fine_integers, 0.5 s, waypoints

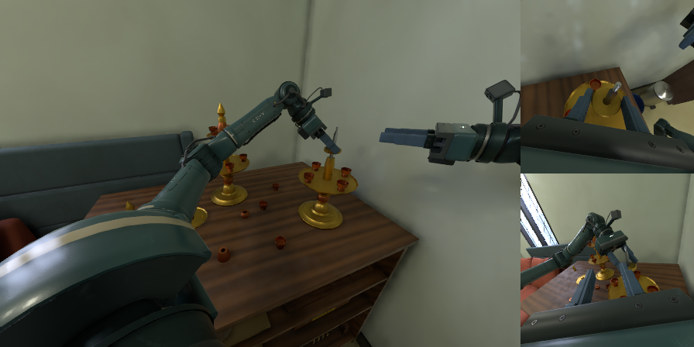R 562 168 341, -13 99 -8, 99 13 0, 44. L 600 308 271, 47 -56 -68, -76 -65 1, 51. Base. Head 49 27. Camera 90 69 444, 59 67 -46, 75 -66 0
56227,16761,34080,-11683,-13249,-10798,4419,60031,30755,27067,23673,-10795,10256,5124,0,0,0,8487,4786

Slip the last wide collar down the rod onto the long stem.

56205,16753,34101,-11680,-13249,-10802,4419,60011,30744,24847,23657,-10800,10257,4137,0,0,-2,8485,4786
